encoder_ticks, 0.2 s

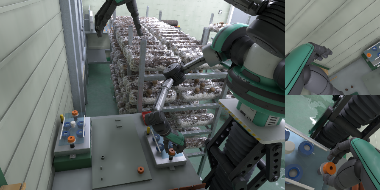R joints 48 26 -77 89 86 -98 -115, 290 -59 86, 0 1 -100, -100 8 0, 31, tips 15 24 125, 24 70 125, 7 70 126, -10 40 66, -22 39 59. L joints 121 5 -86 61 -97 91 -124, 533 -50 606, 0 0 -100, -100 0 0, 96, tips 15 12 123, 21 -106 124, 4 -106 125, -13 -107 122, -28 -104 102. Torso joints 448. Base. Camera 603 526 720, -22 -85 -48, -97 22 6
2591,2346,1172,3059,3029,934,742,31,15,24,125,24,70,125,7,70,126,-10,40,66,-22,39,59,3425,2109,1073,2746,944,3078,634,96,15,12,123,21,-106,124,4,-106,125,-13,-107,122,-28,-104,102,448,0,0,2048

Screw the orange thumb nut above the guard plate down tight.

2589,2350,1176,3063,3032,939,743,27,15,27,125,24,67,125,7,67,126,-10,40,65,-22,40,59,3425,2110,1073,2747,944,3078,634,96,15,12,123,21,-106,124,4,-106,125,-13,-107,122,-28,-104,102,448,0,0,2048
